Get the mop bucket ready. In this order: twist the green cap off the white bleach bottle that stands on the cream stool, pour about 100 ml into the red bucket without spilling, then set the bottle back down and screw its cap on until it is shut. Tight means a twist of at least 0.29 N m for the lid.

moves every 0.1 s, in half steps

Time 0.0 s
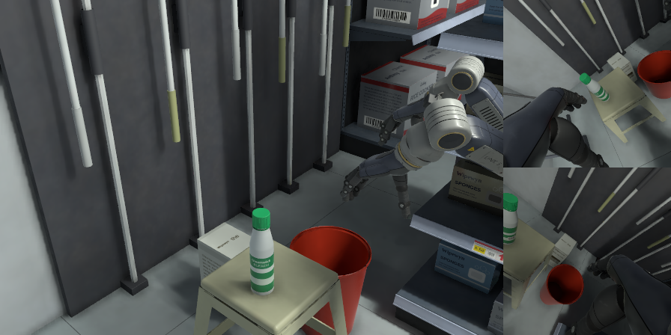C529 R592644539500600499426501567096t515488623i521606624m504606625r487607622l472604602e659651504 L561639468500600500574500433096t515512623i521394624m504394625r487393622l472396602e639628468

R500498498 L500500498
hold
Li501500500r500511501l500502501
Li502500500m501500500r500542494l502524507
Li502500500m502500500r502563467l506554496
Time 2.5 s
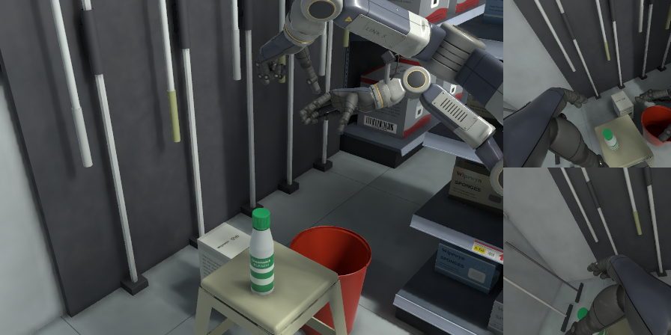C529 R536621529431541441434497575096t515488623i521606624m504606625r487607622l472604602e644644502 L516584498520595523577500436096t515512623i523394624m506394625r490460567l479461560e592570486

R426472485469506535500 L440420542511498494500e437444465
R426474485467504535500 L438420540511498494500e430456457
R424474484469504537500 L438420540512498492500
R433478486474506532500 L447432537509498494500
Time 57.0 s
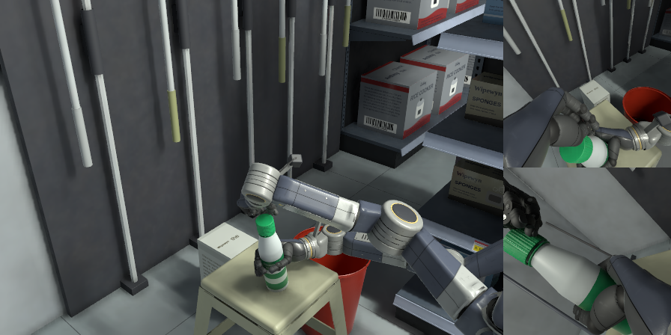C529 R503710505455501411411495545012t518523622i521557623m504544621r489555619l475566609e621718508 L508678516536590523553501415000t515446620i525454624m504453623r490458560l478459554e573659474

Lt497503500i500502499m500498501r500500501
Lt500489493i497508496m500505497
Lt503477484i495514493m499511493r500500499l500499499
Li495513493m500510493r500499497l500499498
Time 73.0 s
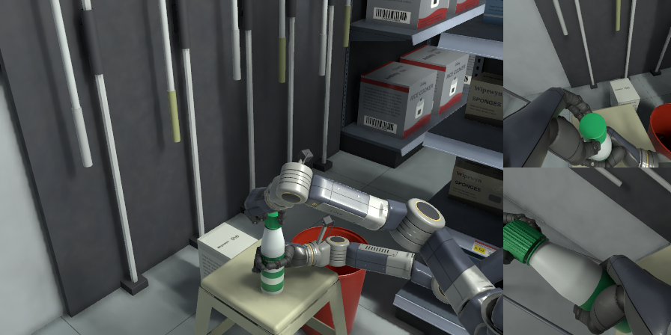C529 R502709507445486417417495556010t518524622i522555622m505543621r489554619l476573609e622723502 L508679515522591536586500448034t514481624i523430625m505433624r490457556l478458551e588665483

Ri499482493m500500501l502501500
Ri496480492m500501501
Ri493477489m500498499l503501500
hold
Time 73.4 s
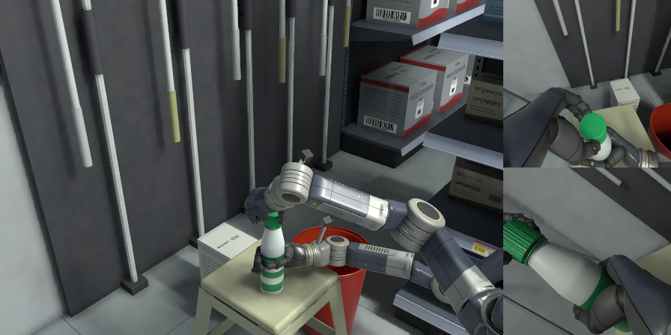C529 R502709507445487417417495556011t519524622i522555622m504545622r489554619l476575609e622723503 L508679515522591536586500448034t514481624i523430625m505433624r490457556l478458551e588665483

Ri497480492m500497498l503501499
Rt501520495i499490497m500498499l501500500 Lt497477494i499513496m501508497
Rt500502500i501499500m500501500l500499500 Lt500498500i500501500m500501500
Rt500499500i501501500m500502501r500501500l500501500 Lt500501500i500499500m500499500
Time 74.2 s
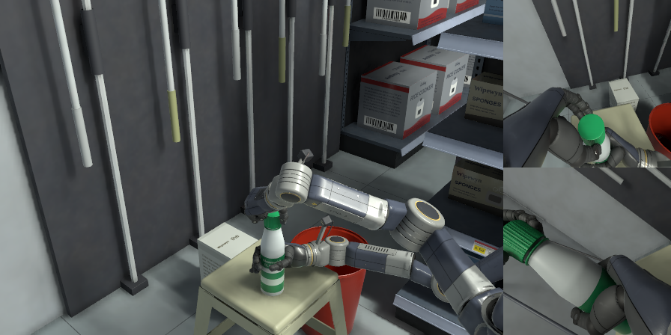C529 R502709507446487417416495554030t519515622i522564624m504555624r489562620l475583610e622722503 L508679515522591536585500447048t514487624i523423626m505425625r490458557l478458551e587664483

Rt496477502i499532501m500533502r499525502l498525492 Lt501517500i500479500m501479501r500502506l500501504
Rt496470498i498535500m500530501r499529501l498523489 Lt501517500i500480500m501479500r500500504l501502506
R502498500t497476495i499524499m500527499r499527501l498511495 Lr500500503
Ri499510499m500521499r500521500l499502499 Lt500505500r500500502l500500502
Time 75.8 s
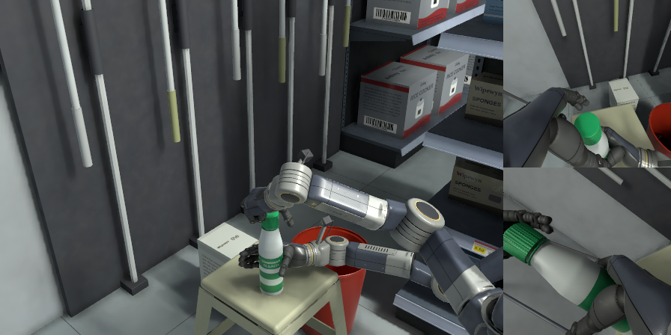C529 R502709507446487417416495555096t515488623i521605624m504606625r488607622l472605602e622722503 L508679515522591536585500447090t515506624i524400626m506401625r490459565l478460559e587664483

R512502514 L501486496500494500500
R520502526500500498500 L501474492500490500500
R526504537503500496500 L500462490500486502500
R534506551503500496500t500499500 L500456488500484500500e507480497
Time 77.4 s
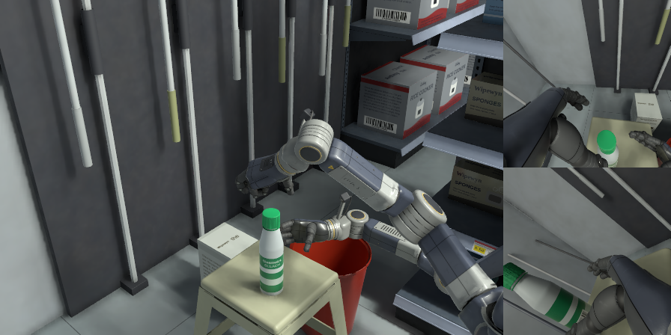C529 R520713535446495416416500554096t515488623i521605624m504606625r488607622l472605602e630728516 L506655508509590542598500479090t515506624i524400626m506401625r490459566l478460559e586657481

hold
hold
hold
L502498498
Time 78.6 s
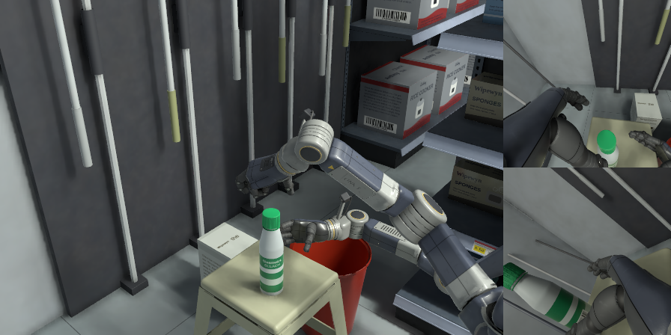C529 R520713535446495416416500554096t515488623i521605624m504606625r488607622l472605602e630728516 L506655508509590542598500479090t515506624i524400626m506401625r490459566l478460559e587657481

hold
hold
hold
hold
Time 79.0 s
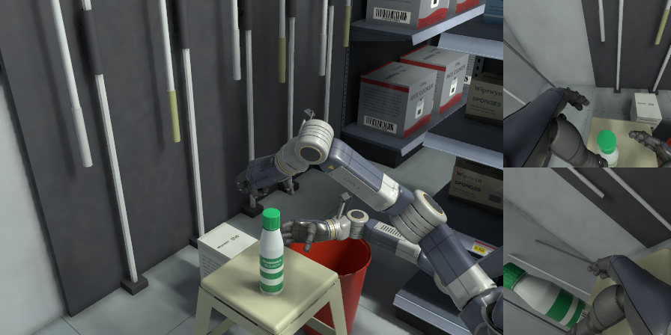C529 R520713535446495416416500554096t515488623i521605624m504606625r488607622l472605602e630728516 L506655508509590542598500479090t515506624i524400626m506401625r490459566l478460559e587657481

hold
hold
hold
hold
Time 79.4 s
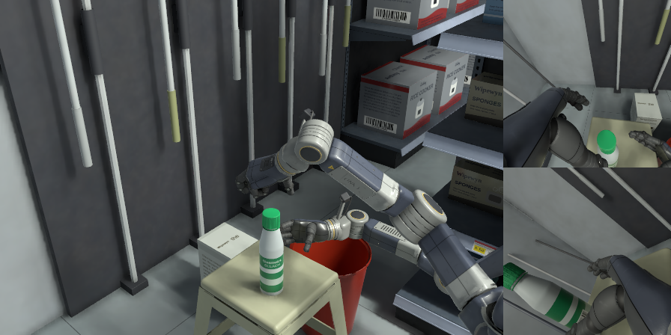C529 R520713535446495416416500554096t515488623i521605624m504606625r488607622l472605602e630728516 L506655508509590542598500479090t515506624i524400626m506401625r490459566l478460559e587657481

hold
hold
hold
hold
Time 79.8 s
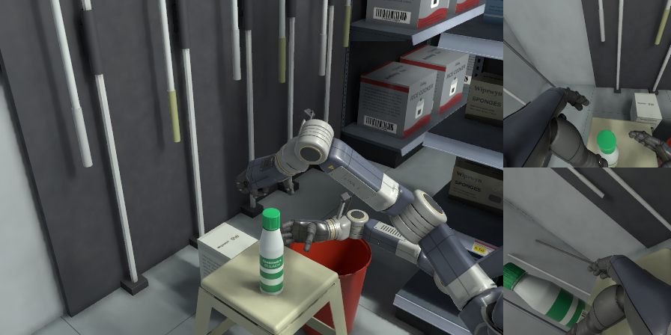C529 R520713535446495416416500554096t515488623i521605624m504606625r488607622l472605602e630728516 L506655508509590542598500479090t515506624i524400626m506401625r490459566l478460559e587657481

done
